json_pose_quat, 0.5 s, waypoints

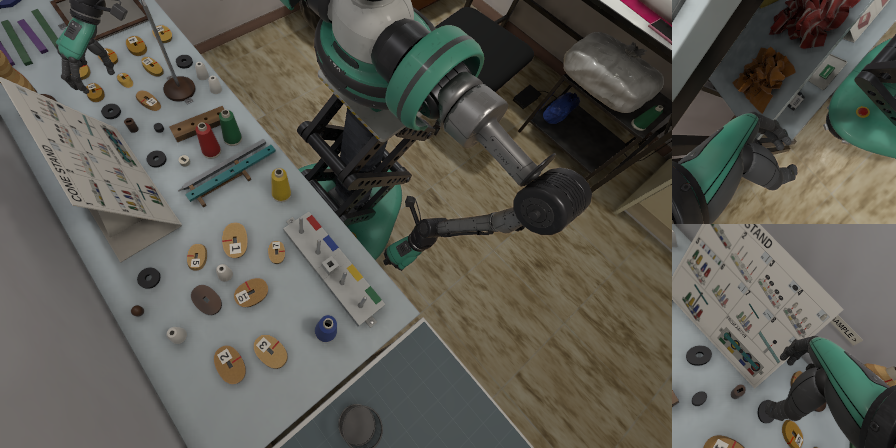R 562 -421 938, 6 7 -100, 95 30 8, 68, tips 15 5 124, 24 88 125, 6 88 125, -10 40 66, -21 39 60. L 118 364 626, -33 8 -94, -91 25 34, 30, tips 15 -24 124, 24 -69 125, 7 -69 126, -10 -40 66, -22 -39 59. Base. Camera 574 493 1698, -30 -28 -91, -78 62 7
{"right": {"position": [0.562, -0.421, 0.938], "rotation": [0.005, 0.592, 0.805, 0.046], "gripper": 0.068, "thumb": [0.015, 0.005, 0.124], "index": [0.024, 0.088, 0.125], "middle": [0.006, 0.088, 0.125], "ring": [-0.010, 0.040, 0.066], "little": [-0.021, 0.039, 0.060]}, "left": {"position": [0.118, 0.364, 0.626], "rotation": [0.108, 0.600, -0.782, -0.132], "gripper": 0.030, "thumb": [0.015, -0.024, 0.124], "index": [0.024, -0.069, 0.125], "middle": [0.007, -0.069, 0.126], "ring": [-0.010, -0.040, 0.066], "little": [-0.022, -0.039, 0.059]}, "base": [0.000, 0.000, 0.000]}

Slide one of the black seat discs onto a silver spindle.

{"right": {"position": [0.587, -0.495, 0.809], "rotation": [-0.001, 0.547, 0.837, 0.008], "ring": [-0.010, 0.040, 0.067]}, "left": {"gripper": 0.031, "middle": [0.007, -0.069, 0.125]}}
